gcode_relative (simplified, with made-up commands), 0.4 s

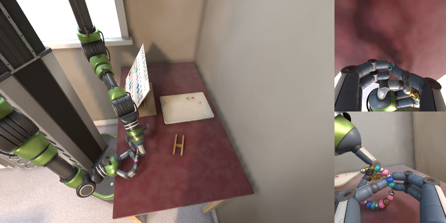R 433 -99 64, 91 38 15, 39 -92 -5, 6, tips 0 -12 129, 12 11 130, -12 10 130. L 396 -43 45, 6 -18 -98, 86 -49 14, 3, tips 0 11 129, 12 -11 132, -12 -8 130. Base. Camera 625 -303 732, -20 61 -77, 94 35 2

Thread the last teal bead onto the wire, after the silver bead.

T1 G91 G1 X0.0 Y0.0 Z0.0 A0.0 B0.0 C0.0 S0.0
T1 M100 (thumb) 0.0 -0.4 1.1
T1 M100 (middle) 0.0 1.1 2.3
T2 G91 G1 X0.0 Y0.0 Z0.0 A0.0 B0.0 C0.0 S0.0
